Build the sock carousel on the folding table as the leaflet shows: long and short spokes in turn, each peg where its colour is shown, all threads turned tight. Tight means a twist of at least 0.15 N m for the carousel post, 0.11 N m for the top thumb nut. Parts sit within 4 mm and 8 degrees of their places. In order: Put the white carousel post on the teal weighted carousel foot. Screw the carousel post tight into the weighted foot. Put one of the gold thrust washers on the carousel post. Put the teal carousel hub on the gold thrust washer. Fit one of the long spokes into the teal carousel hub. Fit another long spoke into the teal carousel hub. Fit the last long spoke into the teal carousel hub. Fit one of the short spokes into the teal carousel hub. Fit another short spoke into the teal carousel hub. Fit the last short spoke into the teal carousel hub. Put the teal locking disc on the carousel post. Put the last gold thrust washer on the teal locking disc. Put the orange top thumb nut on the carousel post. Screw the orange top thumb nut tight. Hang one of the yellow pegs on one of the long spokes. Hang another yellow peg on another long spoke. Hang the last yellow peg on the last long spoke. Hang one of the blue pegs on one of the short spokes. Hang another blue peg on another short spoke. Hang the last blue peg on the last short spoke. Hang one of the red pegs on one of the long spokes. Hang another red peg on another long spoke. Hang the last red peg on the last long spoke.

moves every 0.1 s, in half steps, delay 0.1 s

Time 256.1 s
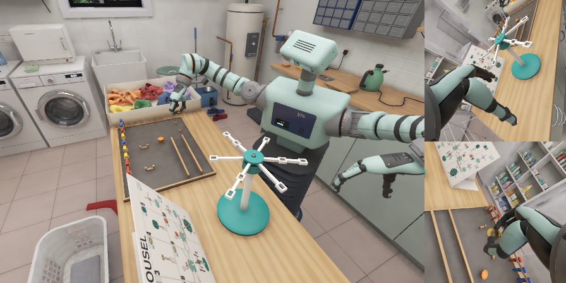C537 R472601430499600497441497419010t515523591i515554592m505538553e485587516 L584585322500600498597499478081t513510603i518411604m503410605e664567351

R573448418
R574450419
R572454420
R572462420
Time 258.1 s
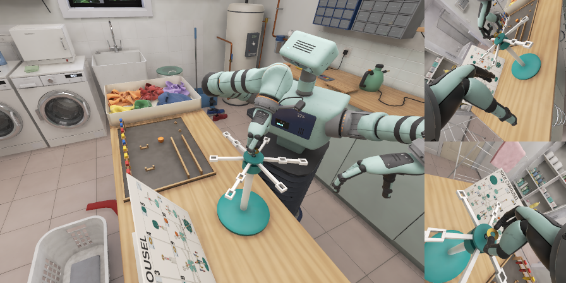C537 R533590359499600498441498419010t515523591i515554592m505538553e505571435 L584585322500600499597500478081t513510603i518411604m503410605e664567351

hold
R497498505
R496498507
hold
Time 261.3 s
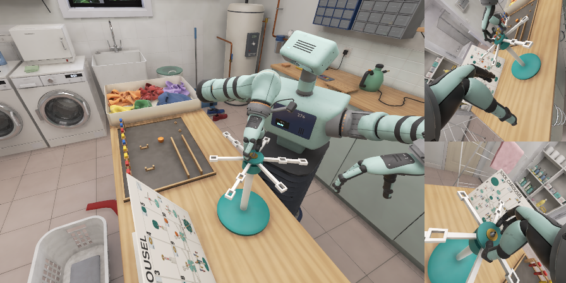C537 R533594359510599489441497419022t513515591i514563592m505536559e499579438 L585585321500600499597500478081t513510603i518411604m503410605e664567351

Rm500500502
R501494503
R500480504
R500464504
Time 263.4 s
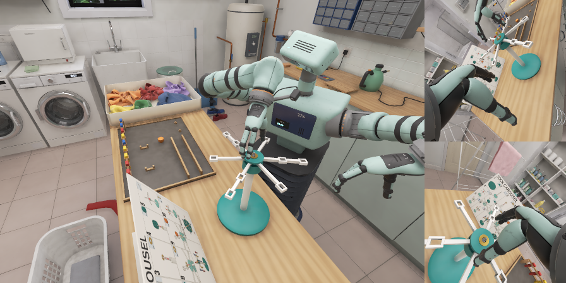C537 R533586359510599489441497419081t513490603i518588605m503589605e501574438 L585585321500600499597500478081t513510603i518411604m503410605e664567351

R455498554501484503500t500511502i500493501m500493500
R432500578501478503500t500516501i500488501m500488500e440536566
R419500594501474503500t500513500i500488500m500489500e435544584
R414500600503470504500t500510500i500490500m500488500e442544594
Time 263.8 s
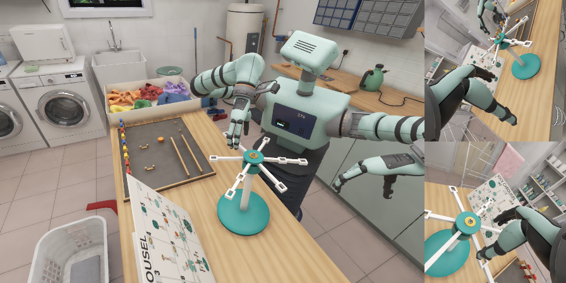C537 R520586373510599490454496411060t513504605i518576606m503578605e489580452 L584585321500600499597500478081t513510603i518411604m503410605e664567351

R414502600504470504500t500504500i500492500m500489500e452544595
R415508598503470504500t500505500i500496500m500495500e461552595
R415516598503470504500i500497500m500496500e470556595
R416528596504472504500t500504500i500500499m500499500
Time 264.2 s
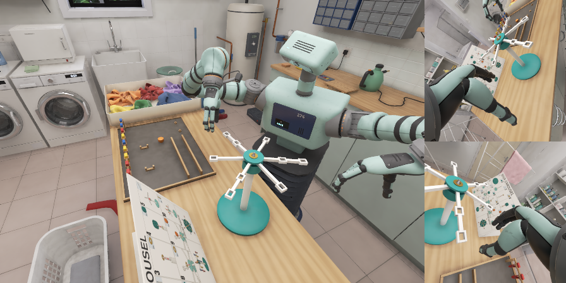C537 R503588392509599493473495404047t513509605i517569606m503569605e481588469 L585585321500600499597500478081t513510603i518411604m503410605e664567351

R419540594504474504500t500501500i500499500m500498500
R423552591503474504500t500502500i500498500e497560586
R425560588503474504500t500499500i500499500e504564581
R426564586503476504500e511560572
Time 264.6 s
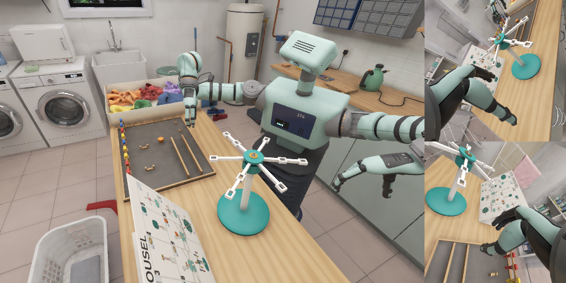C537 R484598411507600495493496400043t513512605i517568606m503568606e478601490 L584585322500600499597500478081t513510603i518411604m503410605e664567351

R426564584504476504500t500499500e515556564
R426564584504476504500e517552551
R426564586503476504500e518546545
R427564587503476504500e518540536
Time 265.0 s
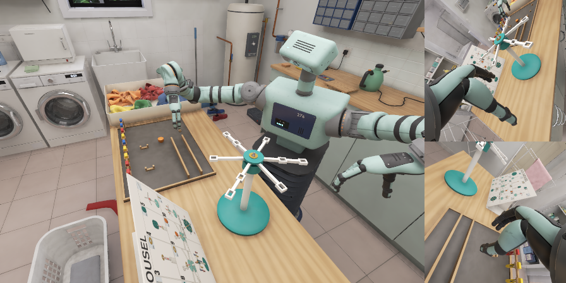C537 R465614432505600497514496401044t513511605i517568605m503567606e481616508 L584585322500600499597500478081t513510603i518411604m503410605e664567351

R428564585504476504500e514532525
R426564584504476504500e512524517
R427566582504476504500e507520508
R435574577504478506500
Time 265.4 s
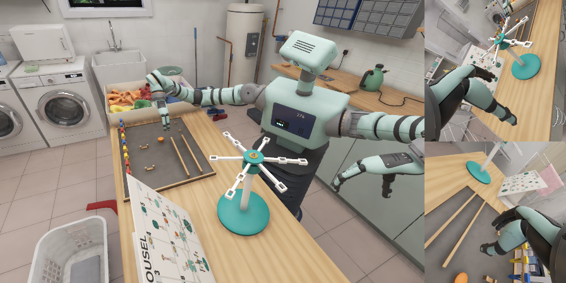C537 R448629450503600499531498405044t513511605i517568605m503567606e484622512 L584585322500600499597500478081t513510603i518411604m503410605e664567351

R444582566503482504500
R467574544503488504500
R487558522
R496532507502498501500
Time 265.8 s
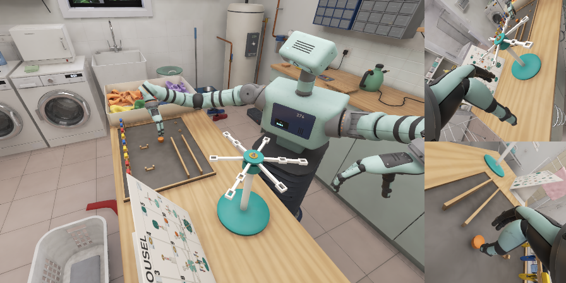C537 R440645459501600499540499408044t513511605i517568605m503567606e486628512 L584585322500600499597499478081t513510603i518411604m503410605e664567351

hold
hold
hold
hold
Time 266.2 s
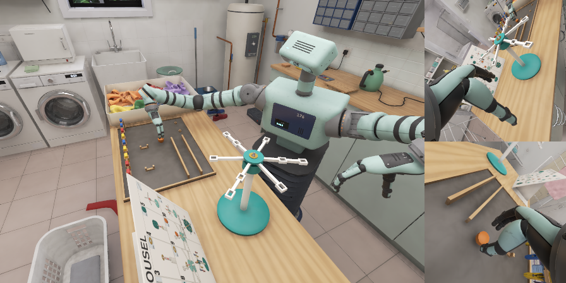C537 R439647459501600500541500409044t513511605i517568605m503567606e486629512 L584585322500600499597500478081t513510603i518411604m503410605e664567351

hold
hold
R504496500
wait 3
R503516499t500505500i500495500m500495500
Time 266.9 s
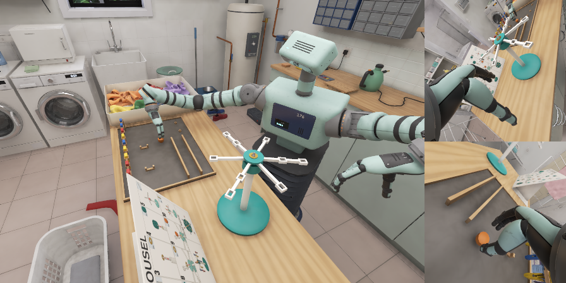C537 R440647459501600500541500409044t513511605i517568605m503567606e486629512 L584585322500600499597500478081t513510603i518411604m503410605e664567351

R503532499499500502500e507528486
R500530500t500505500i500495500m500495500e508528484
R500522500t500505500i500495500m500494500
R503512499t500504500i500495500m500494500
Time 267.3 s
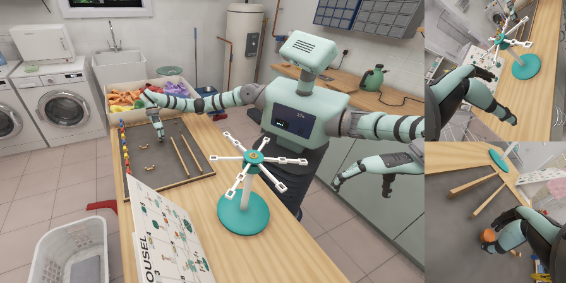C537 R439654459500600499541499409033t513516605i517562605m503561606e488634510 L584585322500600499597499478081t513510603i518411604m503410605e664567351

R503502499t500505500i500495500m500494500
Rt500505500i500495500m500494500
R504498502t499500500i500497500m500494500
Rt500504499m500499499
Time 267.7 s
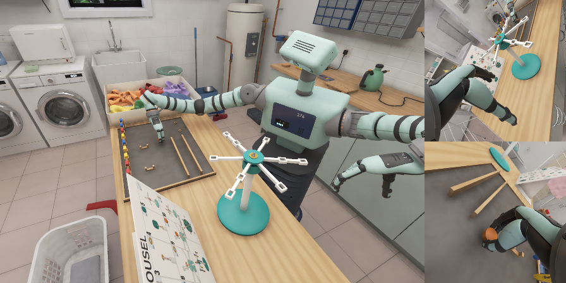C537 R439654459500600500541500409025t513518605i517557606m503555606e488635510 L584585322500600499597500478081t513510603i518411604m503410605e664567351

Rt500510498i500496499m500498499
Rt501515496i500493498m500498498
Rm500496498
R502494501t501514497i500492498m501494498
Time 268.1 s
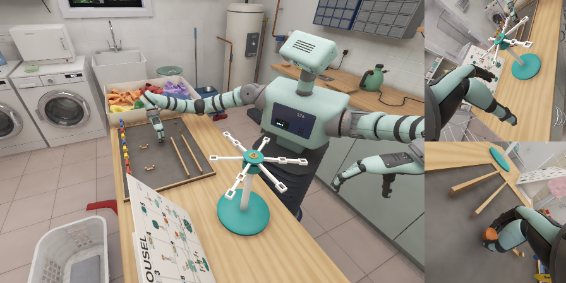C537 R439654459500600500541500409023t513521604i518557605m503556605e488635510 L584585322500600499597500478081t513510603i518411604m503410605e664567351

R502476501t501513497i500491498
R502452501500502500500
R502420501500512500500
R505394498500520500500
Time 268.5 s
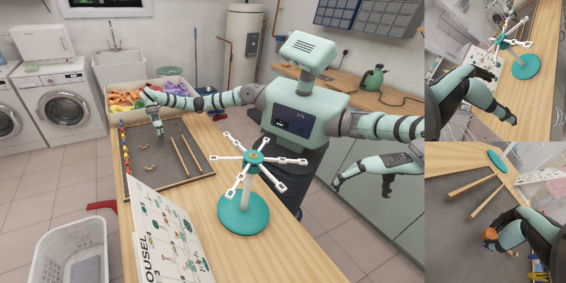C537 R439645459500600500537500407023t513520604i518557606m504556606e486628512 L584585322500600499597499478081t513510603i518411604m503410605e664567351

R522388482500522500500e487448512
R539390463500520500500e489454504
R554404442e487456491
R567420429e486462479
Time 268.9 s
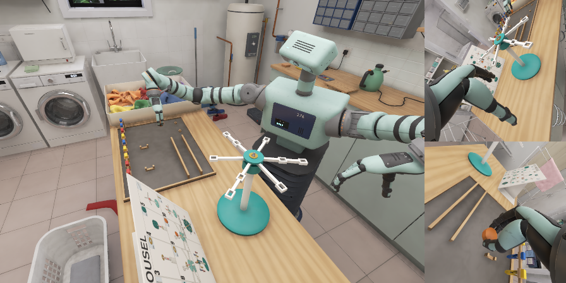C537 R447622451500600501524501403023t513520604i518556606m504556606e483617513 L584585322500600499597499478081t513510603i518411604m503410605e664567351

R572426424498496499500
R575428421498492499500
R575430421498490499500
R573430421496486500500e481464435
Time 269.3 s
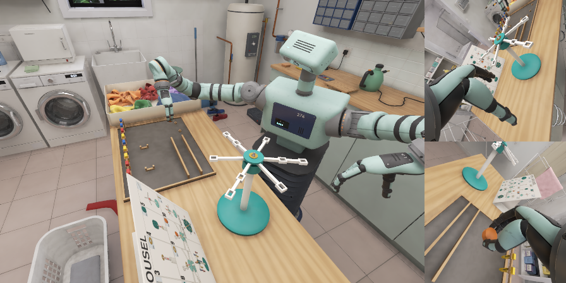C537 R463607434500600501529501404023t513520604i518556606m504556606e480607506 L584585322500600499597499478081t513510603i518411604m503410605e664567351

R573428421496484500500e483466422
R575428421498482499500e487458415
R575430421498478499500e493456407
R576432420498476499500e500456402
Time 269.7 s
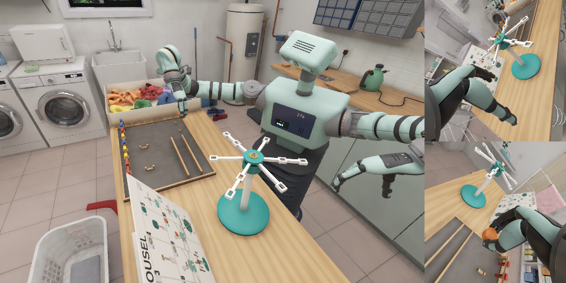C537 R479592417500600501542501409023t513520604i518556606m504556606e478597488 L584585322500600499597499478081t513510603i518411604m503410605e664567351

R580436417498474499500e508454394
R581446415497470501500e517462390
R582458412497466501500
R586472409498462499500
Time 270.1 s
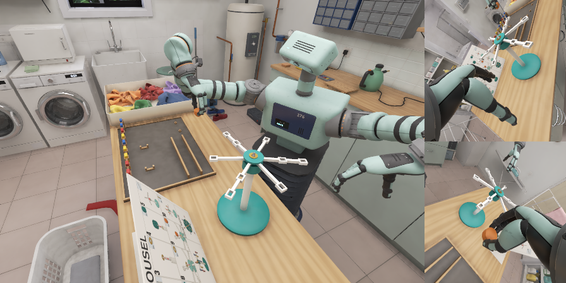C537 R494581401500600501558501419023t513520604i518556606m504556606e480590471 L584585322500600499597499478081t513510603i518411604m503410605e664567351

R587486407498458499500
R589494408497456501500
R589498408497456501500t502513497i499491497e571488390
R589500408497456501500e586484391
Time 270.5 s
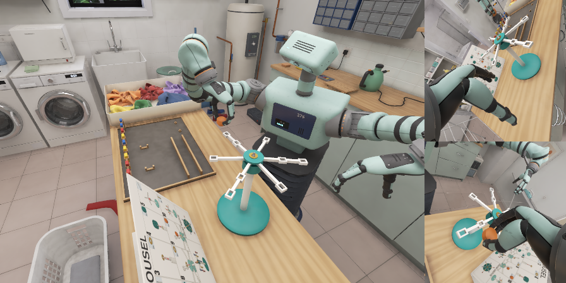C537 R516579378500600501583501444023t513520604i518556605m504556606e494583442 L584585321500600499597500478081t513510603i518411604m503410605e664567351

R586502409497458501500
R581506415497460501500
R560522443497470501500
R535534471497484501500
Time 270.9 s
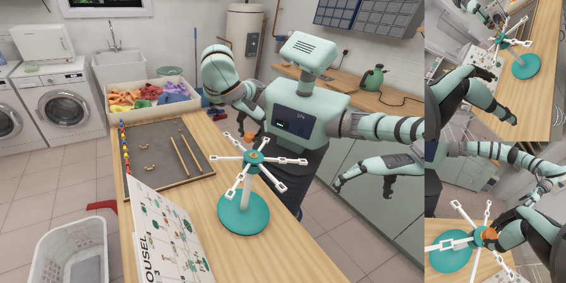C537 R532581361500600501595501469023t514520605i518556605m504555605e515577425 L585585321500600499597500478081t513510603i518411604m503410605e664567351

R512524490
R502506501498498499500
hold
hold
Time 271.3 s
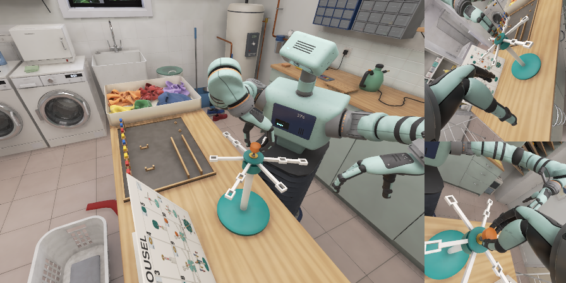C537 R534584359500600500596500472023t514520605i518556605m504555605e517579424 L584585322500600499597499478081t513510603i518411604m503410605e664567351

hold
hold
R498498508
hold
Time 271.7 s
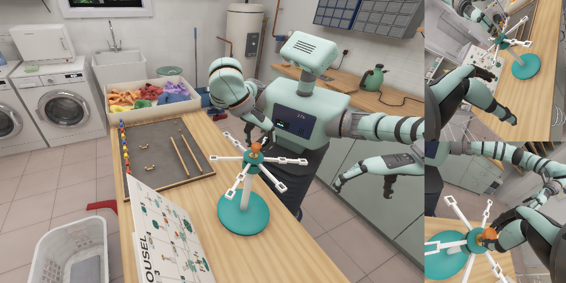C537 R534584359500600500596500472023t514520605i518556605m504555605e516579424 L585585321500600499597500478081t513510603i518411604m503410605e664567351

hold
hold
R502498505
hold
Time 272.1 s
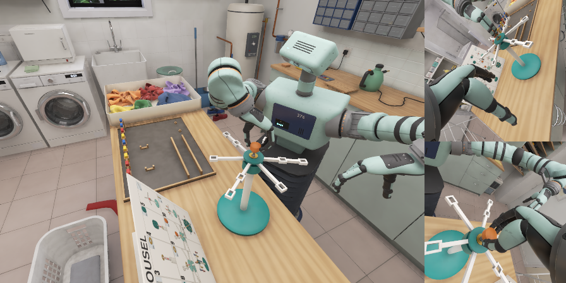C537 R534585359500600500596500472023t514520605i518556605m504555605e516579424 L585585321500600499597500478081t513510603i518411604m503410605e664567351

R500500504
R498504504
R498506504
R500506504
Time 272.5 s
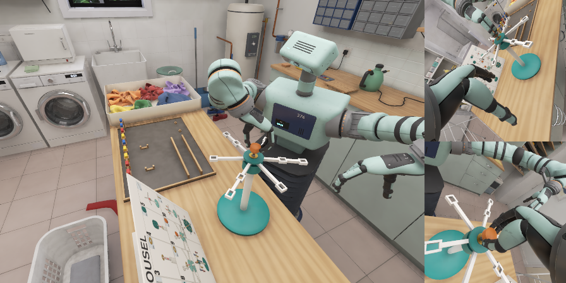C537 R534585359500600500596500472023t514520605i518556605m504555605e516579424 L585585321500600499597500478081t513510603i518411604m503410605e664567351

R500506504t499513497i499492498
R500504504
R500502504
hold
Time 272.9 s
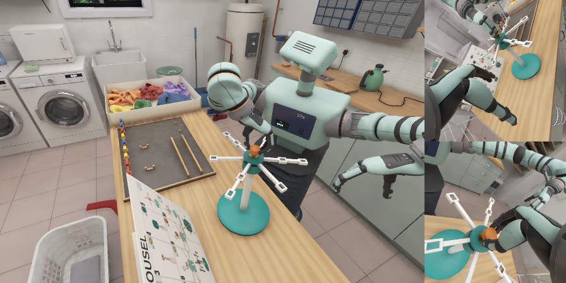C537 R534587359500600500596500472023t514520605i518556605m504555605e515581424 L585585321500600499597500478081t513510603i518411604m503410605e664567351

R500500504
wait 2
R500498504503502499500
R498498504503504499500
R500498504500510500500
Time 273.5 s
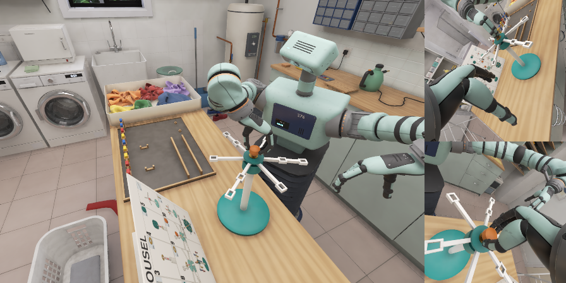C537 R534587359500600501596500472023t514520605i518556605m504555605e515581424 L585585321500600499597500478081t513510603i518411604m503410605e664567351

R499498506498522499500
R499498506500556500500
R500498504501590503500
R500498504499606502500e452526538
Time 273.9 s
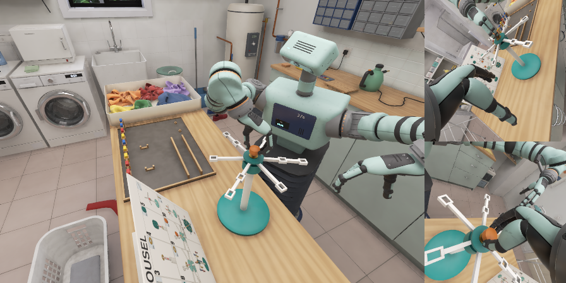C537 R534587359500600501587501451023t513520605i518556605m504555605e509585427 L585585321500600499597500478081t513510603i518411604m503410605e664567351

R501498503498610499500
R501498503498610499500
R501498503500608500500
R502498501500608500500t503513497
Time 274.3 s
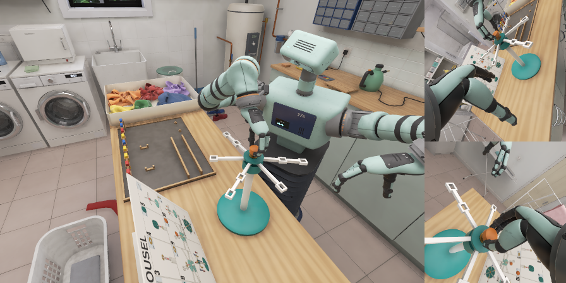C537 R534587359500600501523501403023t512520605i518556605m504555605e501585435 L585585322500600499597500478081t513510603i518411604m503410605e664567351

R502498501499610502500e530424499
R501498503499610502500
R502498501499608502500
R502498501502610501500
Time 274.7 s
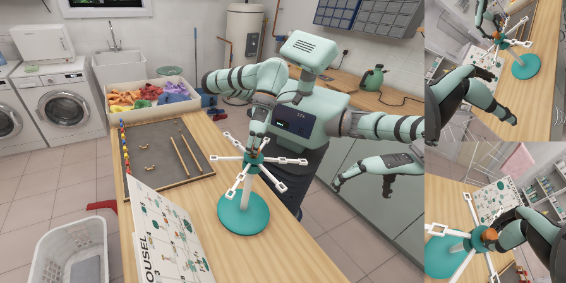C537 R534588359501600501444501417023t513520605i518556605m504555605e506568436 L584585322500600499597500478081t513510603i518411604m503410605e664567351

R502500501502610501500
R500500500501610503500
R499498502500602504500
R502496501498564504500
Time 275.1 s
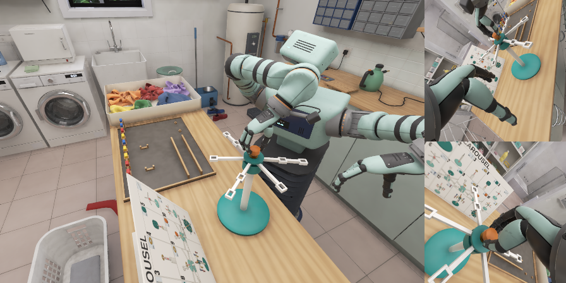C537 R533588359501600502401502486023t512520605i518556605m504555605e529553431 L585585322500600499597500478081t513510603i518411604m503410605e664567351

hold
hold
hold
R501498503t505514497m500494498
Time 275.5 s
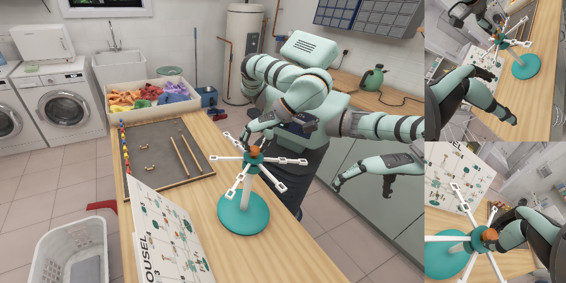C537 R533588359500600501401500514023t512520604i517556605m504556606e539552428 L584585322500600499597500478081t513510603i518411604m503410605e664567351

hold
hold
hold
R502498501500498500500t503511497i500493498m500495498
